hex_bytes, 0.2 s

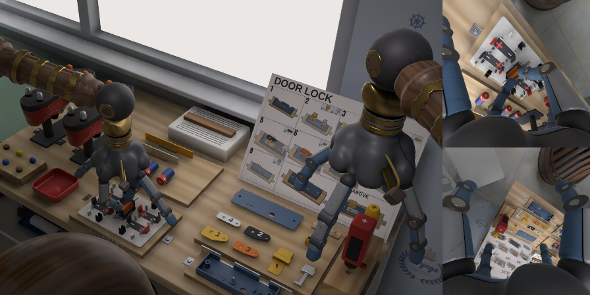R 244 591 603, 0 100 0, -71 0 70, 195, tips 0 -110 179, 109 0 179, 0 109 179, -109 0 179. L -196 873 915, 0 100 0, -52 0 -85, 15, tips 0 19 175, 143 0 160, 0 -15 174, -142 0 160. Base. Camera 936, 3 61 79, 100 -5 0

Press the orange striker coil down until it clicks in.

8057FF7FE800800800000800800800800800800800800800800800800806805820800800800FFF80079F7C57BF8008307FF88E79F84380082D7FC800803
